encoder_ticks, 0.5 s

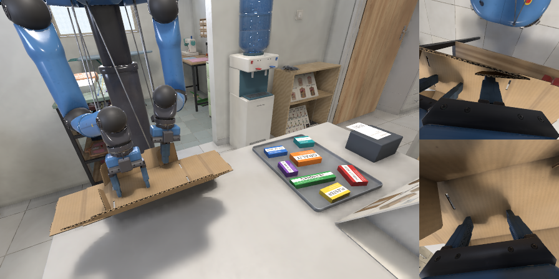R joints -26 4 106 -4 -102 24, 454 -49 797, 18 0 -98, -2 100 0, 75. L joints -20 -8 123 8 -103 25, 379 73 817, 14 -20 -97, -3 98 -20, 0. Torso joints 632. Base. Camera 990 6 1234, -80 32 -51, 40 91 -5
1750,2099,3258,1998,893,2318,75,1819,1952,3453,2140,874,2336,0,632,0,0,2048

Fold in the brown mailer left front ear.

1749,2095,3242,1998,912,2320,75,2030,1956,3451,2242,892,2167,0,631,0,0,2048
